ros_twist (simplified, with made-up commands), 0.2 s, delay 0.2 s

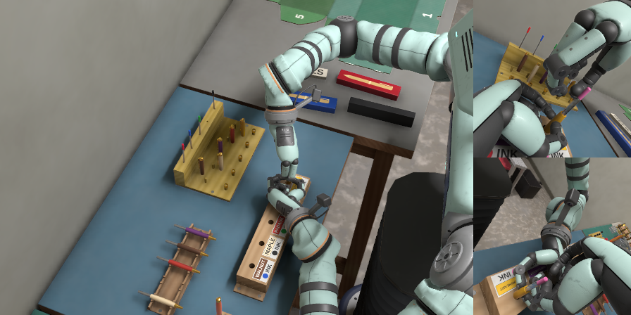R 412 -12 956, -1 0 -100, -30 95 0, 4, tips 17 28 90, 15 52 92, 5 36 62. L 407 -31 915, -8 -97 -22, -99 6 9, 0, tips 14 -30 91, 15 -48 92, 6 -37 54. Base. Camera 319 777 1999, 15 -60 -78, -97 -24 0

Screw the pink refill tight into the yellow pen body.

right_twist: {linear: {x: 0.000, y: 0.000, z: 0.000}, angular: {x: 0.00, y: 0.00, z: 0.00}}
right_gripper: {position: 0.007}
right_thumb: {thumb_x: -0.008, thumb_y: 0.000, thumb_z: 0.002}
right_index: {index_x: 0.000, index_y: 0.000, index_z: 0.000}
right_middle: {middle_x: 0.000, middle_y: 0.000, middle_z: 0.000}
left_twist: {linear: {x: 0.000, y: 0.000, z: 0.000}, angular: {x: 0.00, y: 0.00, z: 0.00}}
left_gripper: {position: 0.000}
left_thumb: {thumb_x: 0.000, thumb_y: 0.000, thumb_z: 0.000}
left_index: {index_x: 0.000, index_y: 0.000, index_z: 0.000}
left_middle: {middle_x: 0.000, middle_y: 0.000, middle_z: 0.000}
cmd_vel: {linear: {x: 0.000, y: 0.000}, angular: {z: 0.00}}
